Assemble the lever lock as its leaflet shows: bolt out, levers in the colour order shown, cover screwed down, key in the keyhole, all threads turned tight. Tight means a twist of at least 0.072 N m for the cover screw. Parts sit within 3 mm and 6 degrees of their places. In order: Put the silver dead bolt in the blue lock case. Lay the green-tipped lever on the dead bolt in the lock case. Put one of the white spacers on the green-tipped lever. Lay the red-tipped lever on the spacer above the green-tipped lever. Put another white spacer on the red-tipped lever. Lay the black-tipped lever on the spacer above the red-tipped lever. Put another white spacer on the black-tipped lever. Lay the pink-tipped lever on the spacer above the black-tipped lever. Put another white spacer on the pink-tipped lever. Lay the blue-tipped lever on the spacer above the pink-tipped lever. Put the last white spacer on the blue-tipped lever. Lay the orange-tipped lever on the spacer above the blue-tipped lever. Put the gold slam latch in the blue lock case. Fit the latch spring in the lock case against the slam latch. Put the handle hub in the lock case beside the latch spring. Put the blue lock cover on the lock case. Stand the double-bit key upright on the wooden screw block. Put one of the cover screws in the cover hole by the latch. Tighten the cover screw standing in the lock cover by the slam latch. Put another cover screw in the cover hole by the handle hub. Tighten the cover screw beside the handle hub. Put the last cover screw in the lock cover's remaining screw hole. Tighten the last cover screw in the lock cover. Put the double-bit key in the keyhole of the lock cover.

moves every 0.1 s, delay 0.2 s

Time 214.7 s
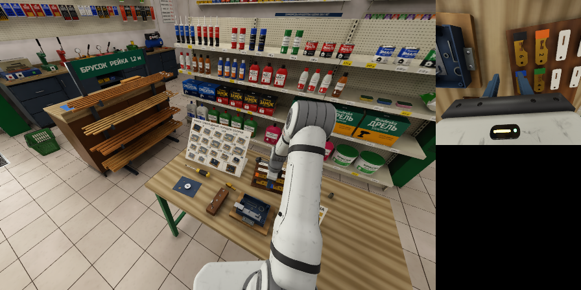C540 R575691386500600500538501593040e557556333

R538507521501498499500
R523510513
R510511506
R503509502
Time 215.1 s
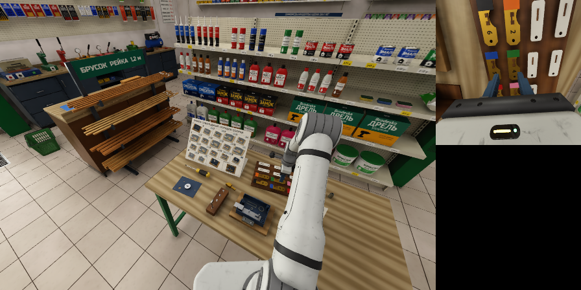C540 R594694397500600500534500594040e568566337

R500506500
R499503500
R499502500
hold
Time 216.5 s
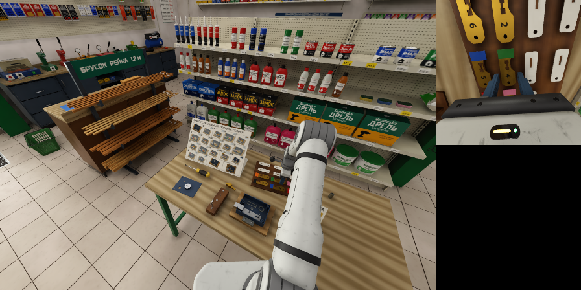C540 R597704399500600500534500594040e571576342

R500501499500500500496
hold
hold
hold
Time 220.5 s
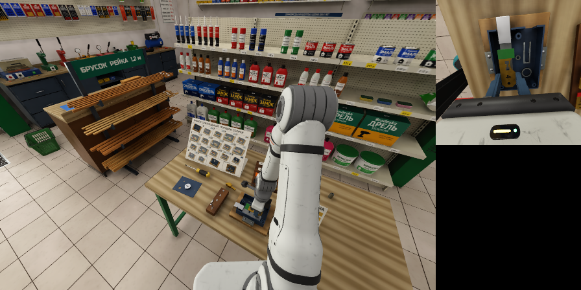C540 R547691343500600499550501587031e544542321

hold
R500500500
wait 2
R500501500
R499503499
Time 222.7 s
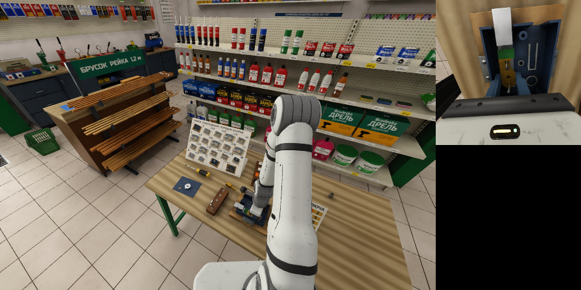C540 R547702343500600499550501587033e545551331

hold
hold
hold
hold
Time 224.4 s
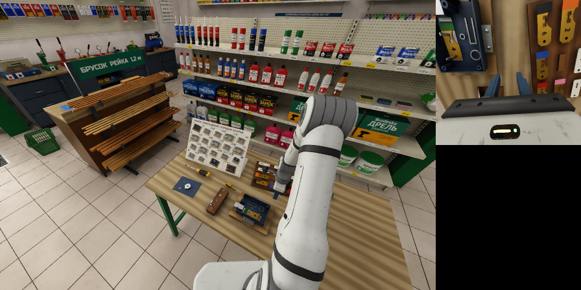C540 R579690368500600499543501590035e562550326

R549502538501497499500
R549502539501497499500
R549502538500496499500
R546502535500497499500
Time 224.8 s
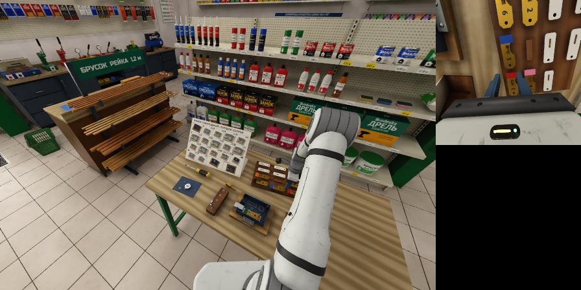C540 R600691384499600499538501592035e572561331

R540503531501498499500
R529506522
R517510513
R507511507
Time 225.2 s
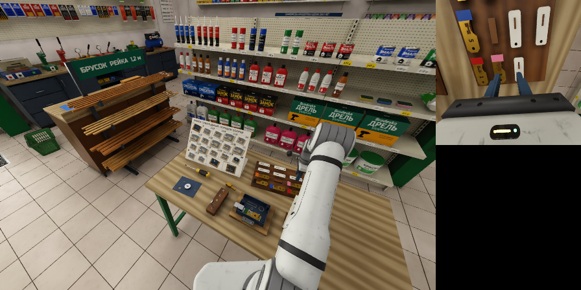C540 R620692400500600499534501594035e582576337

R502509502
R500506500
R500503500
R499502500
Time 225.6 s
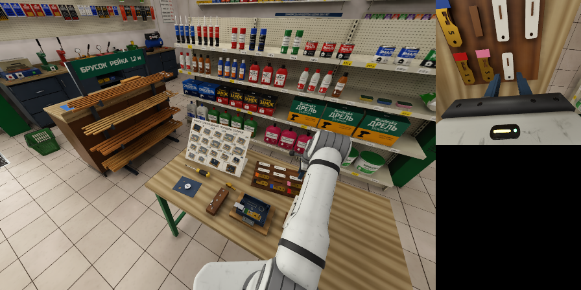C540 R624697403500600500534500594035e584584339

hold
hold
hold
hold
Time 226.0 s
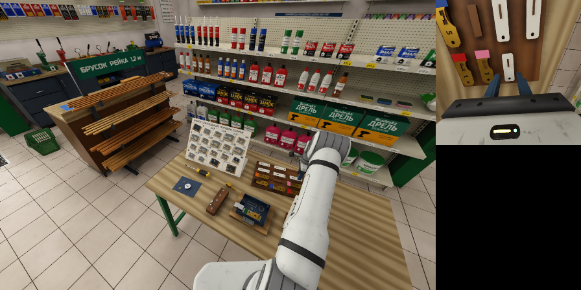C540 R624698403500600500534500594035e584584339

R501508500
R501516500
R501517500
R500512501
R500506500
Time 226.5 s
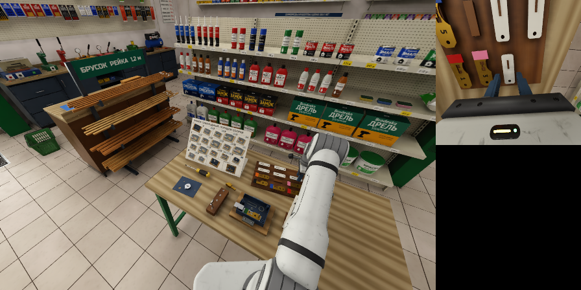C540 R624702403500600500534500594035e585587340

hold
hold
R500500500500500500496
hold
hold
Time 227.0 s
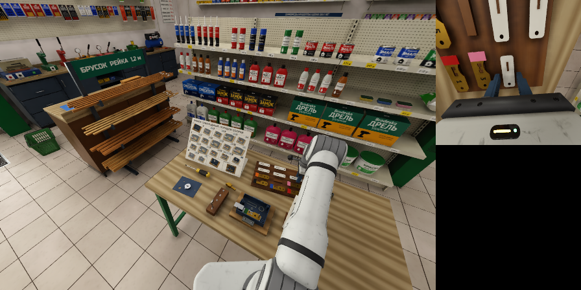C540 R625705403500600500534500594035e585589341

R500500500500500500496
R500500499500500500496
R500500499500500500496
R500499500500500500496
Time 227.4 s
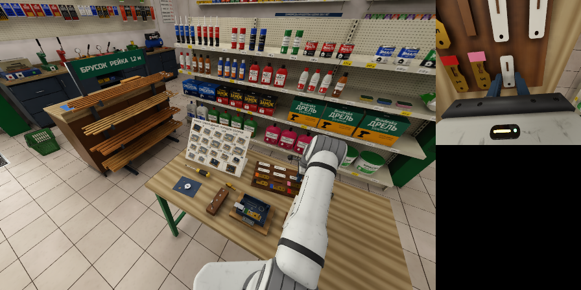C540 R625705404500600500534500594027e585589341

R500499500500500500496
hold
R500500500500500500496
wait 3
R500487500
R497475497
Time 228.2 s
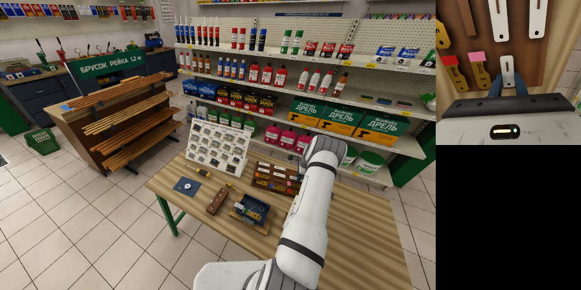C540 R625705404500600500534500594025e585589341

R483474486500501500500
R467481475500502500500
R455487466499503500500
R449490461499503501500
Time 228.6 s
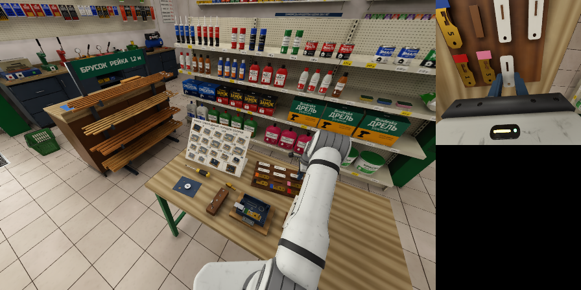C540 R622697401500600500535500594025e583581338

R448492460499503501500
R448492460499503501500
R447492460500503501500
R447492459500503500500
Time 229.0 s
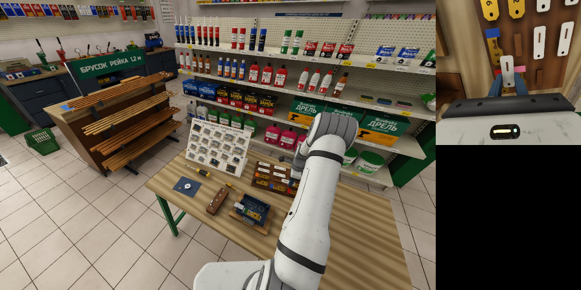C540 R601692385500600500539500592025e573563332

R448492459499504500500
R448492460499504501500
R448492461499504501500
R448492461499504501500
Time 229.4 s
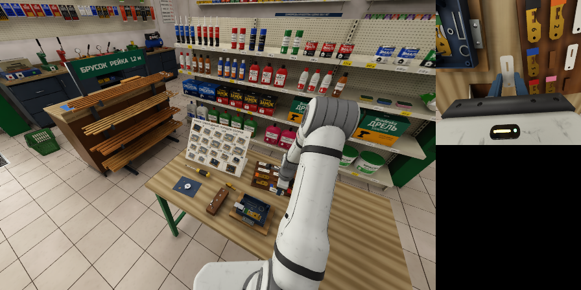C540 R579689368501600500543500590025e561549325

R450493462499503500500
R455495466500502500500
R468500476500501501500
R481506485
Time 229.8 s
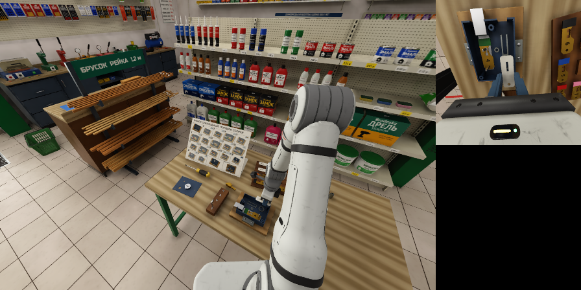C540 R557686351501600499548500588025e548540318

R491512494
R497515499
R500513500
R501508500
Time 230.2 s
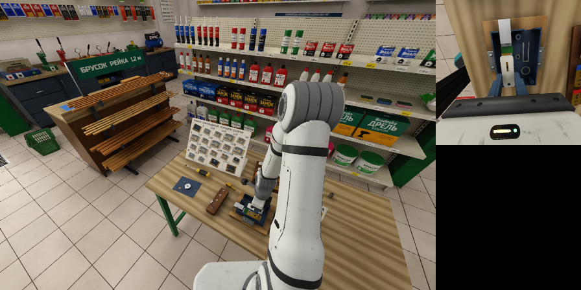C540 R547688343500600499549501587025e543540318

R500504500
R500503500
hold
hold
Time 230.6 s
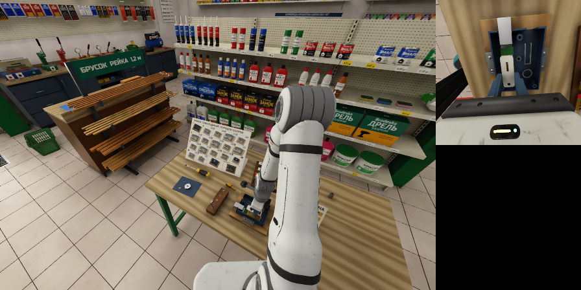C540 R547692343500600499549501587025e543543322

hold
hold
hold
R500505500
R499510500
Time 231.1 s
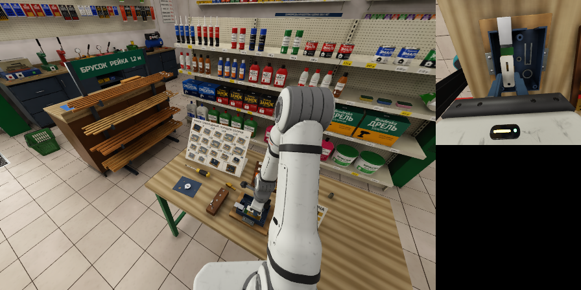C540 R547692343500600499549501587025e544543322

R500512500500501500500
R500512500
R500513500
R500514500
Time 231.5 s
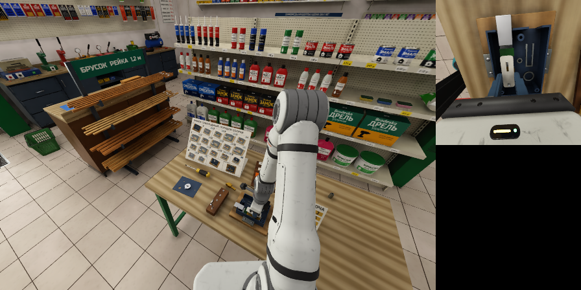C540 R547696343500600499550501587025e544546325

R500510500
R500505500
hold
hold
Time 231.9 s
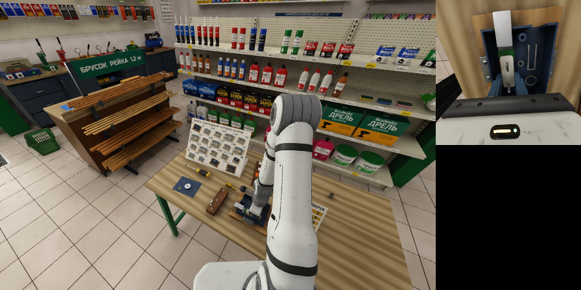C540 R547701343500600499550501587025e544550330

hold
R500500499500500500510
R500500499500500500504
hold
R500500500
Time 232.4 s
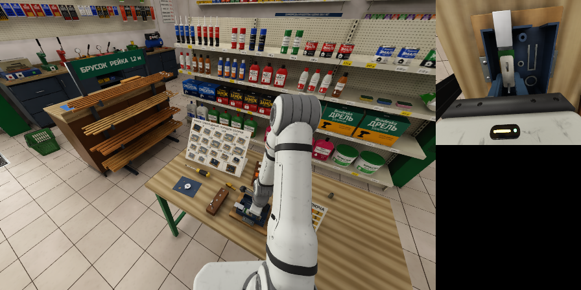C540 R547701343500600499550501587029e544551330

hold
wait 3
R500487500
R501475501
R507470506500499500500
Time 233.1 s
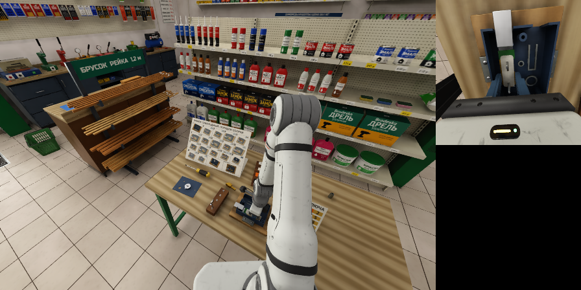C540 R547702343500600499550501587029e544551330

R516473515500498500505
R531485530500497500500
R543497540500496500509
R549503544500496500500
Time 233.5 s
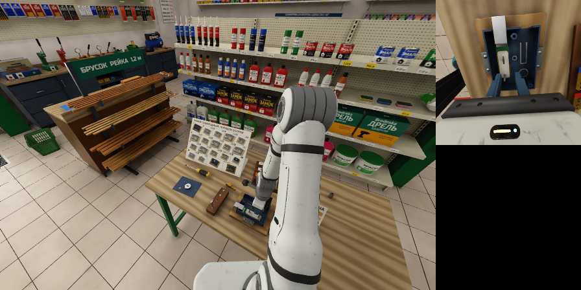C540 R550690347500600499549501587029e545542321

R551503543500496499500
R555503536500496499500
R560503528501495500500
R564503520501495500500
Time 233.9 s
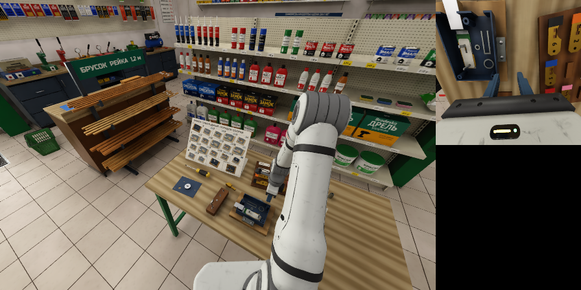C540 R570690364500600499543501590038e557548325

R564502513501495499500
R561502509501496499500
R556503507500497499500
R541507505500498499500
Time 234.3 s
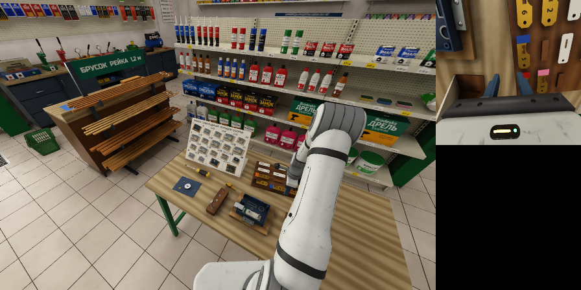C540 R596691374499600500537501593038e571556327

R524510503
R510511502
R503510501
R501506500
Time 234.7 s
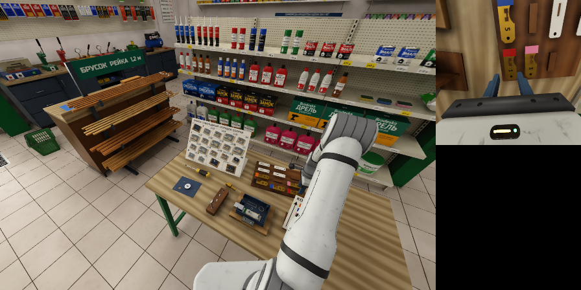C540 R614694376500600500533500594038e581563328

R500503500
hold
R499501500
hold
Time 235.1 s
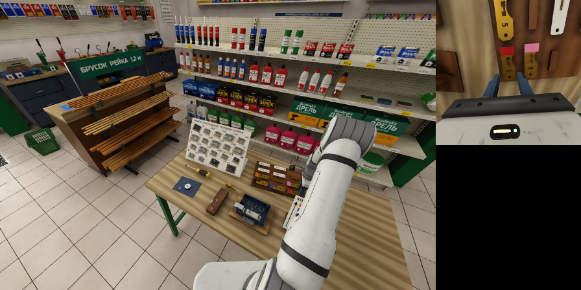C540 R615697377500600500534500594038e582565329

hold
hold
R500508501
R501516502
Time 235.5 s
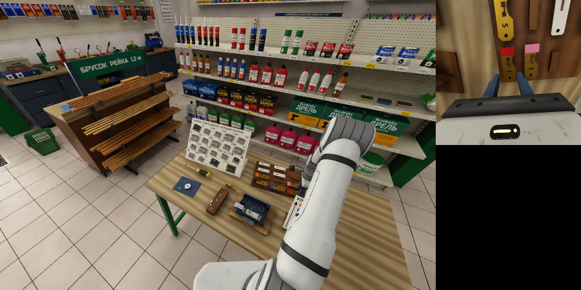C540 R615697377500600500534500594038e582565329

R501517502
R500513501
R500507500
hold
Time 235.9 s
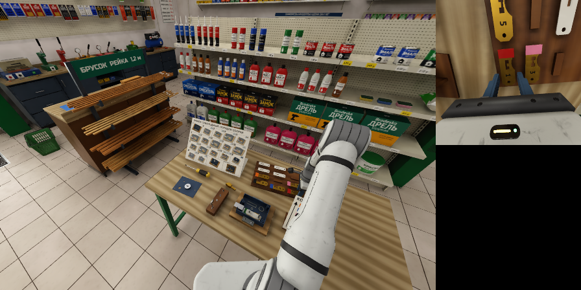C540 R615703377500600500534500594038e584569331

hold
R500500499500500500496
hold
R500500500500500500496
